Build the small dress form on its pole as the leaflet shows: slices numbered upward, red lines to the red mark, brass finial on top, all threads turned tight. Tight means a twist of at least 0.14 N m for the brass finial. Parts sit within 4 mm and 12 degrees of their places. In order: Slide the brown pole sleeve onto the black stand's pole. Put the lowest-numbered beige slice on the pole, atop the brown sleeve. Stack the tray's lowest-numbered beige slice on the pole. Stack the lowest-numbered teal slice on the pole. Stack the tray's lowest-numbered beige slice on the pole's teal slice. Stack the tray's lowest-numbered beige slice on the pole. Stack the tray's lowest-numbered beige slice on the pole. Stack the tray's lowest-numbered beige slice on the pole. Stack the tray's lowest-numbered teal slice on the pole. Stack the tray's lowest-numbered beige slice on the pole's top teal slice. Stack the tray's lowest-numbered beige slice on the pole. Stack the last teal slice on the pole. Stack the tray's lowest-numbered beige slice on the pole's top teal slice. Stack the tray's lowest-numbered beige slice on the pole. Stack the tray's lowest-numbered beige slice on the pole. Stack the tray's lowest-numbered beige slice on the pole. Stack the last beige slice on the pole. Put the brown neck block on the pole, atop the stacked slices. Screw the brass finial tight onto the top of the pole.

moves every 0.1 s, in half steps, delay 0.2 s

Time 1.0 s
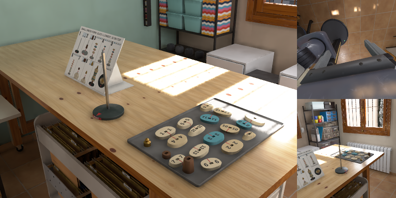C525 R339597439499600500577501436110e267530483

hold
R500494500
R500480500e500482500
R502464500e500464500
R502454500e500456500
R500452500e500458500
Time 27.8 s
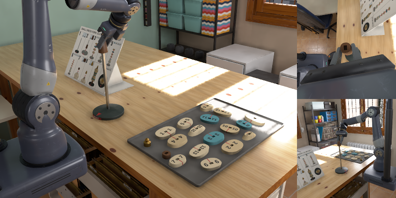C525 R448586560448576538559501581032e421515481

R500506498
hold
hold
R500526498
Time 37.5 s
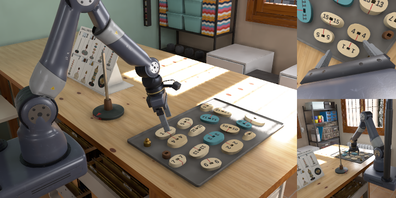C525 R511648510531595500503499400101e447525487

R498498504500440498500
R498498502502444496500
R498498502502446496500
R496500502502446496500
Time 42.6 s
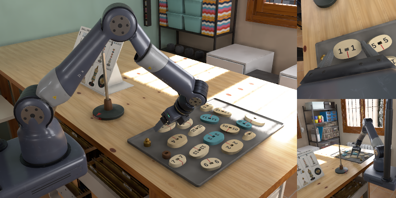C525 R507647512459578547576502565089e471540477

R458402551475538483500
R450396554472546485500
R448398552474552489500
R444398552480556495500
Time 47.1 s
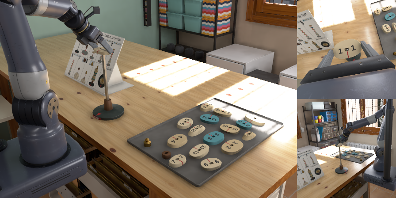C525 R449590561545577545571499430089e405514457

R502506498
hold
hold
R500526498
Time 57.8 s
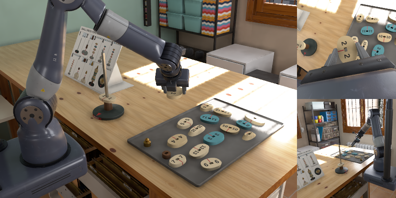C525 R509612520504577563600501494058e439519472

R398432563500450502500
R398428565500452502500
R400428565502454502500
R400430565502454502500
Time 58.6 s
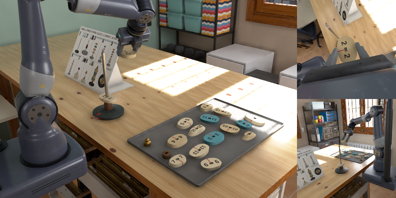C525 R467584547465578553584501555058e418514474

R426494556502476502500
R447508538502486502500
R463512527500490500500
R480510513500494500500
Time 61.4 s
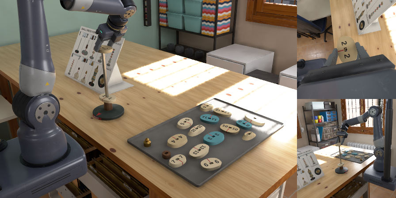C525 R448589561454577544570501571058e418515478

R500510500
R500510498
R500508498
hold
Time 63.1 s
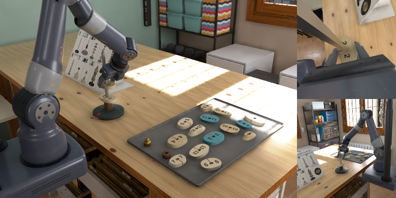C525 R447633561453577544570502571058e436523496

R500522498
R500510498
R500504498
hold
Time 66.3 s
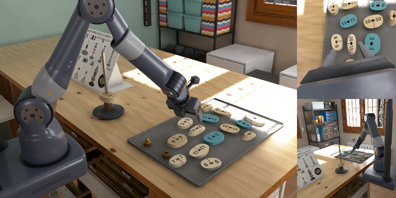C525 R538644509536580548579501439073e464533473

R549510472502520496500
R531508483500512498500
R516504491500506498500
R506502494
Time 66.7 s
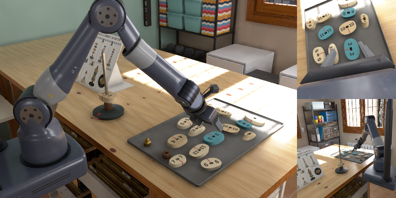C525 R553647500547578542566501425073e469538472

hold
R500500500
hold
hold
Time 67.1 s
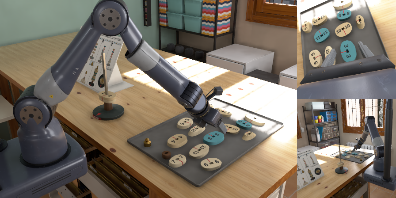C525 R554648499548578541565500424073e470538471

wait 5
R496498500
hold
hold
hold
R498518500500502500500
R498536502
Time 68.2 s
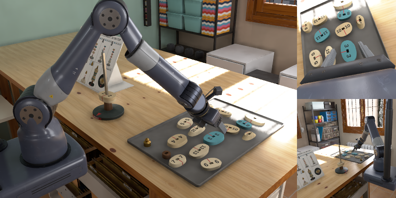C525 R553648500548578541565500424073e470538472

R498540502
R498536500
R498526498
R500516500500500500480
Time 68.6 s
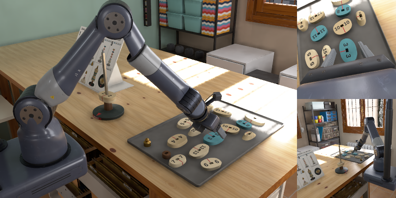C525 R553655500548578541564501423073e474542472

R500506500
hold
hold
hold
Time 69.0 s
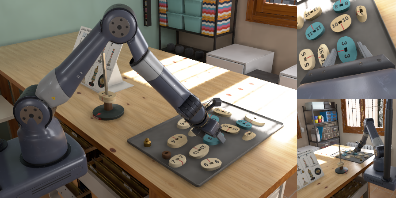C525 R553658500548578541564501423060e475544472

hold
R498498500500500500494
R498488500
R498474500
R498460500
R494452502500498500500
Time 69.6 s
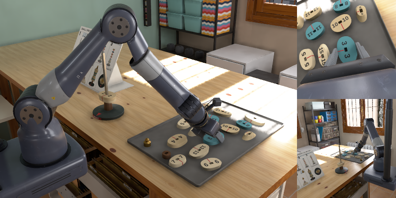C525 R553656500548578541564501423058e474542472

R473444517500490500500
R449438534500482500500
R424432550500472500500
R410426559502464500500
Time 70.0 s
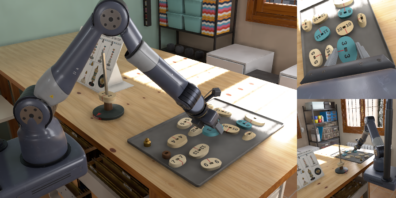C525 R549646502546578543568501427058e465534473

R404426561502458500500
R402426561500452500500
R402424561500450500500
R402424561500448502500
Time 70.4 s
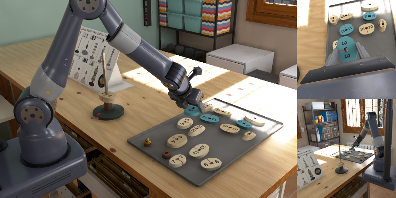C525 R530630515533577555586500448058e449524474

R400424559502446502500
R400422557502446500500
R400424555500446500500
R398422555500444502500
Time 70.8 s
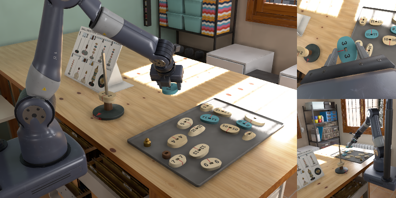C525 R509613528509577563599501484058e435518475

R398420553502444502500
R400420551502446500500
R396422553502448500500
R394428553502450502500
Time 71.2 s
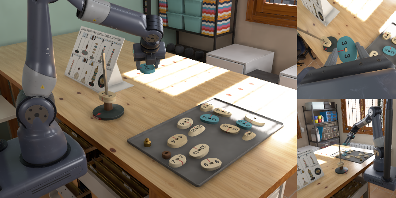C525 R487596540484577561597501525058e424515475

R392440554500454502500
R394454558500458502500
R408478555502466502500
R426498546502476502500
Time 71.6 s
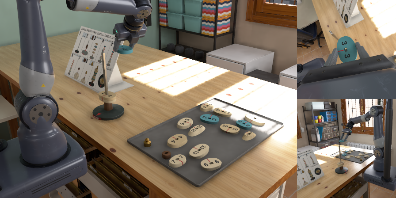C525 R461581553461577550580501560058e418514475

R449510530502484502500
R469514519502490500500
R484510511
R492504506500498500500
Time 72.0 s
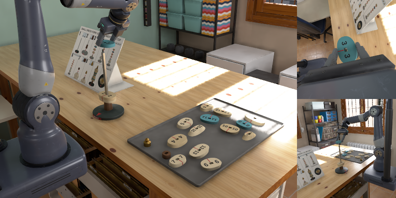C525 R449582560455577545571501570058e417514477

hold
R500500498
hold
hold
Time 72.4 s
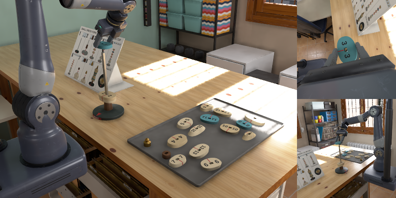C525 R448584561454577544570501571058e417514477

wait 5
R502500498
hold
hold
hold
R500502498
R500506498
R500508498
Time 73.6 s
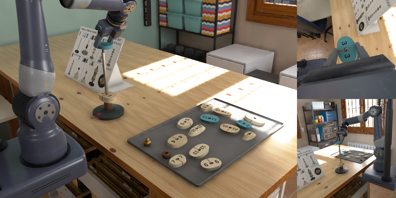C525 R448584561454577544570501571058e417514478

R500510498
R500510498
R500510498
R500510498
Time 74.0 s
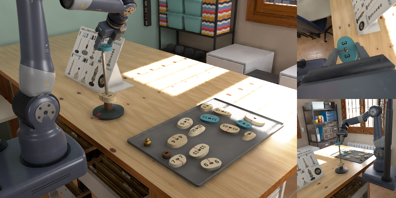C525 R448586561454577544570501571058e418514478

R500510498
R500510498
R500510498
R500510498
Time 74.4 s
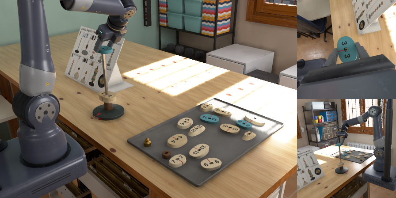C525 R448589561454577544570501571058e418515479

R500510498
R500508498
hold
hold
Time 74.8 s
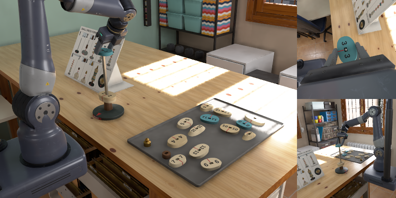C525 R448591561454577544570501571058e419515479

hold
R500524498
R500550498
R502572498
R502582498
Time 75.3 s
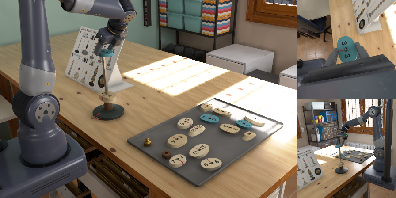C525 R448595561454577544570501571058e420515481

R500590498
R500592496
R500592496
R500588498
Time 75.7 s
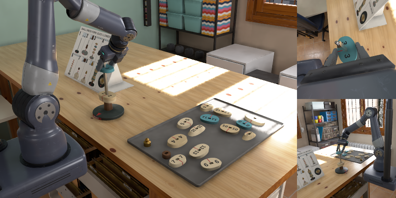C525 R447614561454577544570501571058e428518488

R500576498
R500556498
R500536496
R500522498
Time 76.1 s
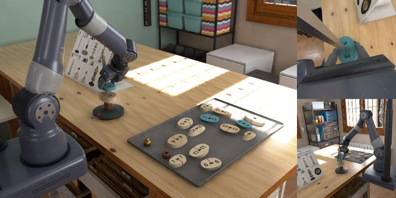C525 R447631561454577544570501571058e436523496

R500512498
hold
R500500498
hold
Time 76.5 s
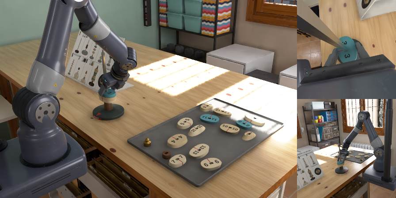C525 R447636561454577544570501571058e437524498

hold
R500500498500500500515
hold
hold
hold
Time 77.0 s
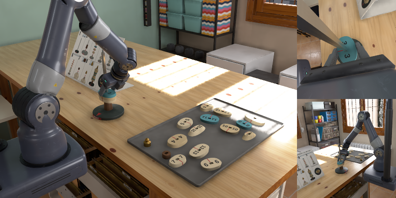C525 R447636561454577544570501571068e438524498

R500498498
hold
R502494496
R506486494
R512480486
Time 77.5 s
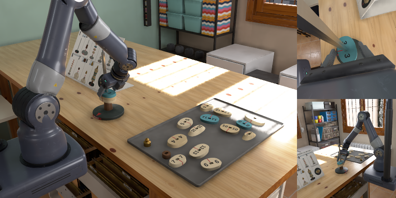C525 R447636560454577544570501571073e437524497

R521476477
R535478465500506500500
R552486450500520500500
R570496434500536500497
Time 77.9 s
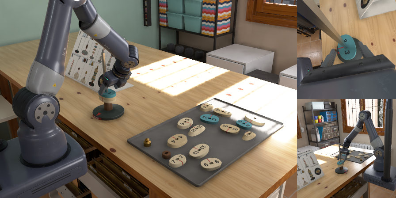C525 R451632557454577545571501571073e437522493

R585504423500552500500
R595508415500564500500
R597510413500570500500
R597510415498574500500
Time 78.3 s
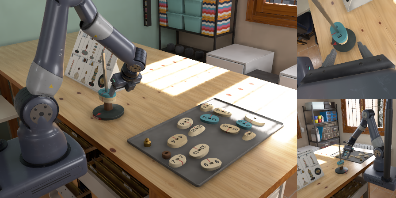C525 R468631542470577557589501545070e438520482

R599512415498576500500
R599516413500578500500
R599518411498576498500
R599520411498572500500
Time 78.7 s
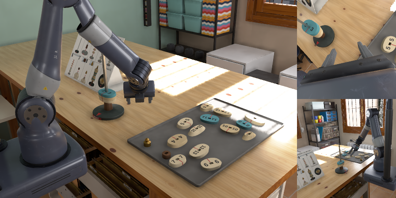C525 R489634524505577564600502491070e439519474

R599524413498566500500
R587530423498556500500
R566536438498542498500
R545536457500526498500
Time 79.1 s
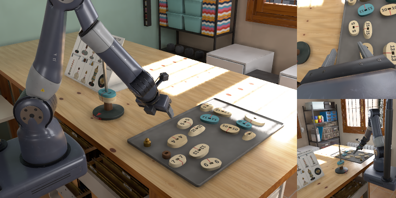C525 R512640503537577551580502439070e446522470

R527532475500512500500
R512524488
R504514496
hold
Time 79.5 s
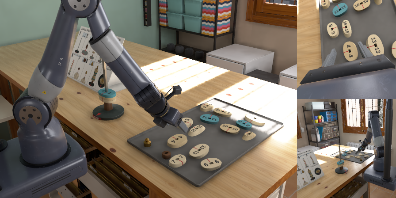C525 R519647497543577546572501430070e454526469

R500500500
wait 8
R498500500
hold
hold
hold
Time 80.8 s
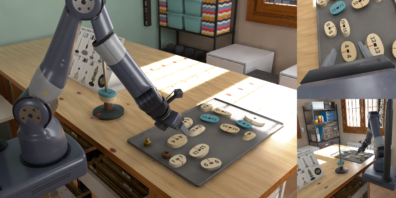C525 R519647497544577546572501430070e455527469

R498518500
R498536500
R500542500
R500536500
R498526500
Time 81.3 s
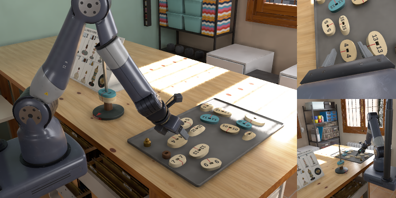C525 R519655497543577546572501430070e460530469

R498516500500500500481
R498508500
hold
hold
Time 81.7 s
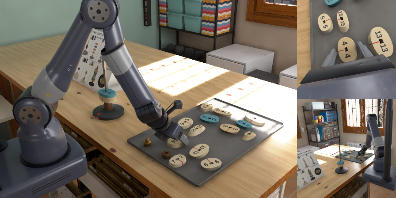C525 R519658497543577546572501430061e464533469

hold
hold
R500496500500500500494
R500486500
R500476498
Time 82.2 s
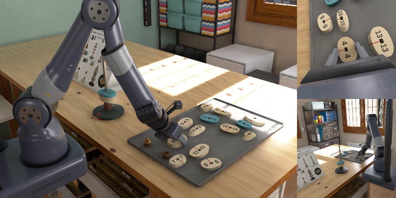C525 R519658497543578546572501430056e464533469

R498464498
R496452502500498498500
R481440517500490500500
R463430533500480500500
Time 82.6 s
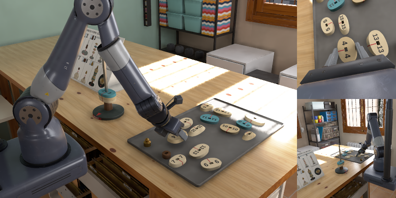C525 R519650497544577546572501431056e457528469

R446420548500470500500
R436412558500460500500
R432408562500454500500
R430408564502450500500
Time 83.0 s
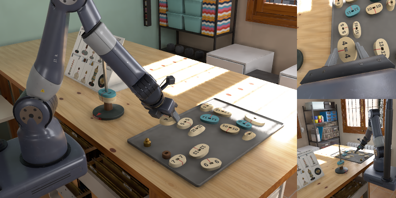C525 R507631508531577555587500451056e439519470

R428410566502446502500
R426412566500444502500
R426412564502444500500
R426412566502442500500
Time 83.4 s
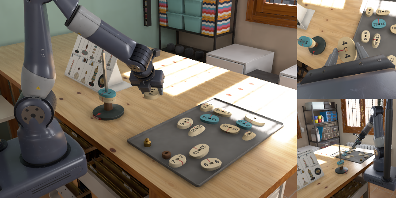C525 R493614521510578562599501484056e423515471

R426414566502442502500
R424416567502442502500
R420420569502444502500
R418426571502446502500
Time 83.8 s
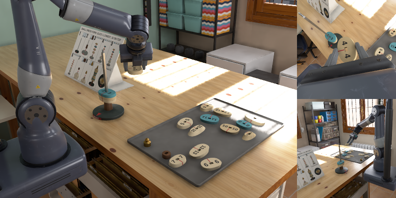C525 R475593537480577560595501531056e415514471

R415438575502450502500
R415452577502454502500
R424476571504464502500
R438496558504474502500
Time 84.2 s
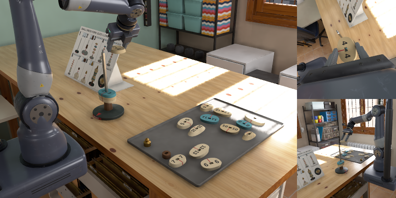C525 R459582551462578550581502559056e415514473

R459508541502482500500
R475512525502488500500
R486510514
R492504506
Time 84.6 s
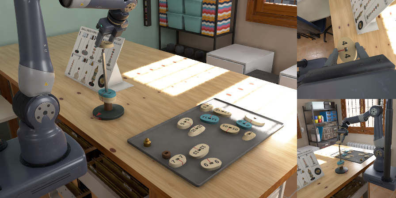C525 R449583560455577545571501570056e417514477

R498502502500498500500
R500500500
hold
hold
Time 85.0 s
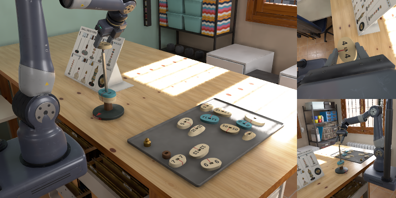C525 R448584561454577544570501571056e417514478

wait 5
R500500496
hold
hold
hold
R500500498
R500504498
R500508498
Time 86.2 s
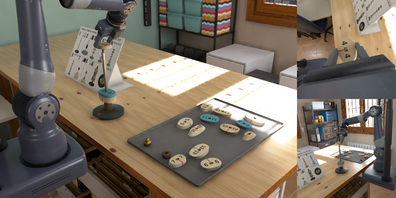C525 R448584561454577544570501571056e417514477

R500510498
R500512498
R500512498
R500510498
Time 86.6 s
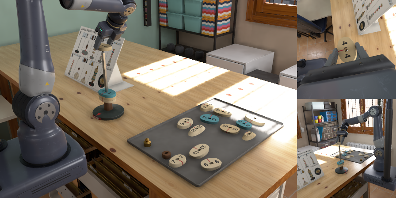C525 R448586561454577544570501571056e418514478

R500510498
R500510498
R500510498
R500510498
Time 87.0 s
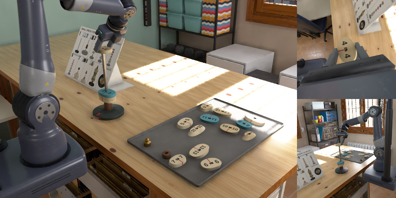C525 R448589561454577544570501571056e418515478

R500510498
R500508498
hold
hold
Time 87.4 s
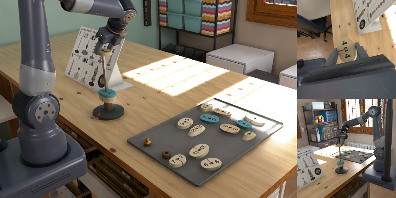C525 R447591561454577544570501572056e419515479

R500520498
R500544498
R500566498
R500578498
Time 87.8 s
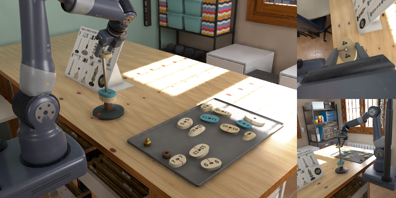C525 R447598561454577544570501571056e420515480

R500584498
R500584498
R500582498
R500582496
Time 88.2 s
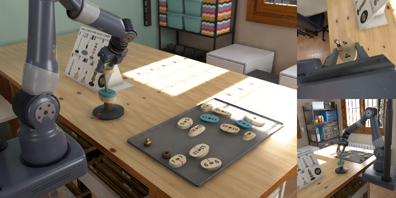C525 R447614561453577544570501572056e427517487

R500570496
R500556498
R500536498
R500520498
